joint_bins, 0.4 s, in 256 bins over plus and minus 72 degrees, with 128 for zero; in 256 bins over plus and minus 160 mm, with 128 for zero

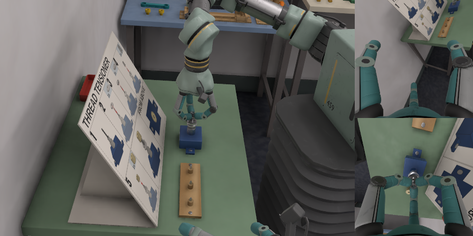R joints 111 33 -103 113 -105 99 -104, 438 -129 81, 0 0 -100, 87 -50 0, 10, tips 0 -13 132, 11 6 132, -11 6 132. L joints -25 126 -8 82 2 75 144, 514 415 207, 45 -77 -44, -85 -52 4, 142, tips 0 82 147, 71 -41 147, -71 -41 147. Torso joints 266. Base. Camera 679 816 742, -17 -81 -56, -98 17 5

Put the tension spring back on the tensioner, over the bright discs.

127 128 127 128 127 127 129 18 128 124 130 134 131 132 122 131 131 128 128 128 128 128 128 128 255 128 128 128 128 128 128 128 128 128 128 128 128 128
